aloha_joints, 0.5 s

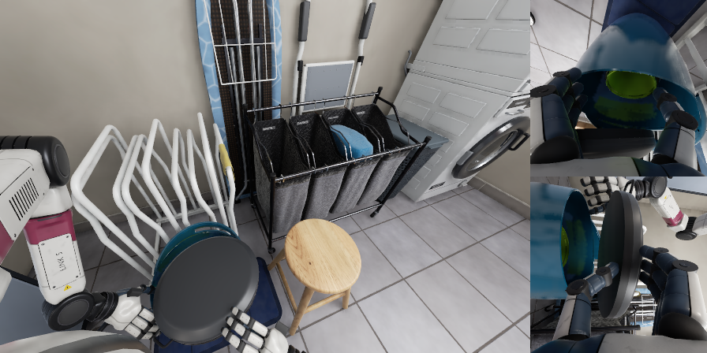R joints 82 15 53 84 -119 47 -31, 388 147 518, 5 100 8, -18 -7 98, 29, tips 0 -8 143, 23 37 146, 0 39 148, -23 38 150. L joints 123 57 -12 116 115 -47 62, 318 402 443, 32 -29 -90, 44 89 -13, 104, tips 0 62 145, 23 -60 147, 0 -60 147, -23 -57 149. Torso joints 8. Camera 343 36 1129, 67 32 -67, 43 -90 0
[2.144, 1.003, -0.202, 2.030, 2.004, -0.820, 1.084, 0.83, 0.000, 0.062, 0.145, 0.023, -0.060, 0.147, 0.000, -0.060, 0.147, -0.023, -0.057, 0.149, 1.428, 0.270, 0.928, 1.466, -2.086, 0.827, -0.533, 0.23, 0.000, -0.008, 0.143, 0.023, 0.037, 0.146, 0.000, 0.039, 0.148, -0.023, 0.038, 0.150, 0.008]

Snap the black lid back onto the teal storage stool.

[2.148, 0.995, -0.197, 2.040, 2.032, -0.813, 1.081, 0.83, 0.000, 0.062, 0.145, 0.023, -0.060, 0.147, 0.000, -0.061, 0.147, -0.023, -0.060, 0.149, 1.419, 0.252, 0.920, 1.429, -2.102, 0.842, -0.537, 0.11, 0.000, 0.018, 0.126, 0.023, 0.018, 0.142, 0.000, 0.025, 0.147, -0.023, 0.024, 0.148, 0.008]
